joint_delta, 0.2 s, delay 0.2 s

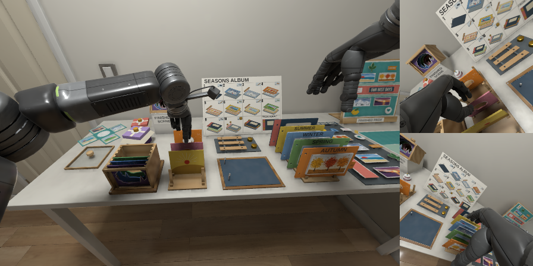R joints 137 46 -81 88 -91 98 -138, 530 -243 306, 0 0 -100, 100 0 0, 96, tips 15 -12 123, 21 106 124, 4 106 125, -13 107 122, -28 104 102. L joints 127 28 -99 88 85 -82 67, 590 112 131, -13 -2 -99, -98 -15 13, 14, tips 15 -32 124, 24 -61 126, 6 -61 125, -10 -40 66, -22 -39 60. Torso joints 165. Base. Camera 185 10 415, 84 11 -54, 11 -99 -2

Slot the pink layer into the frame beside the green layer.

L483505495517487510515486t500493500i500509500m500507500r500500500l500500499 B500500500
